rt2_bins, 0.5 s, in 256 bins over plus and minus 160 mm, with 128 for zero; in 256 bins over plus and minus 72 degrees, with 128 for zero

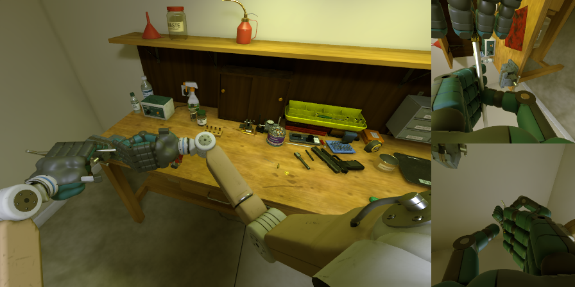R 630 18 291, 40 92 0, -91 40 -6, 7, tips 0 -22 181, 43 11 184, 14 11 184, -14 11 184, -43 11 184. L 670 139 249, 81 -36 -46, -42 19 -89, 0, tips 0 -29 148, 43 -48 185, 14 -48 185, -14 -48 185, -43 -48 185. Camera 96 -39 694, 67 -36 -65, -46 -89 0

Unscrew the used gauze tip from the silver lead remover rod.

0 125 120 128 128 128 128 227 128 130 128 128 133 127 128 133 128 128 133 127 128 133 127 128 128 128 128 128 128 255 128 128 128 128 128 128 128 128 128 128 128 128 128 128 128
